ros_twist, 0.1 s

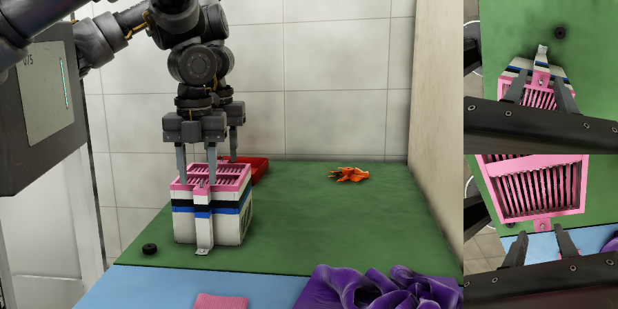R 401 -20 149, -1 0 -100, 100 -9 -1, 44. L 436 163 138, 1 0 -100, 99 -16 1, 44. Base. Camera 500 -850 419, -4 96 -27, 100 3 -5

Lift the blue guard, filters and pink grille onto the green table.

right_twist: {linear: {x: -0.001, y: 0.000, z: -0.139}, angular: {x: -0.04, y: 0.05, z: -0.09}}
right_gripper: {position: 0.044}
left_twist: {linear: {x: 0.002, y: -0.003, z: -0.114}, angular: {x: 0.00, y: 0.00, z: 0.00}}
left_gripper: {position: 0.044}
cmd_vel: {linear: {x: 0.000, y: 0.000}, angular: {z: 0.00}}
